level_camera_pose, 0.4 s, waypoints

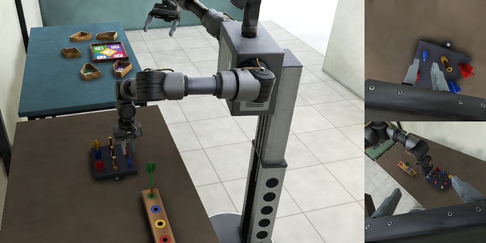R -90 542 1552, -32 61 -73, -91 1 41, 110. L -206 966 1277, 0 100 0, -93 0 -37, 27. Base. Camera 1077, 1 54 84, 100 -2 0
R477636638468561427409501541110 L448742569500600500407500463027 B500500500

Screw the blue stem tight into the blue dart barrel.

R478636638 L449754570
